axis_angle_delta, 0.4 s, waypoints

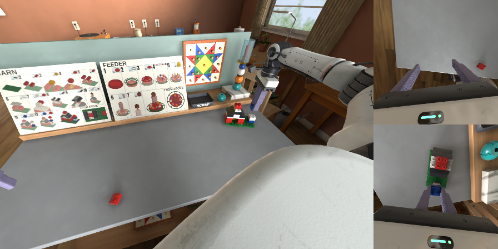R 364 -669 114, 0 0 -100, 73 -69 -1, 30. L 537 298 164, 0 0 -100, -12 -99 0, 106. Base. Head -37 44. Camera 135 -50 511, 58 -44 -69, -60 -80 0

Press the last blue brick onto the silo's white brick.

right position: -0.8 -1.2 -3.6; rotation: -0.41 -0.18 -0.89 0.6; gripper: 0.0
left position: 0.0 0.0 0.0
base: 0.0 0.0 0.0
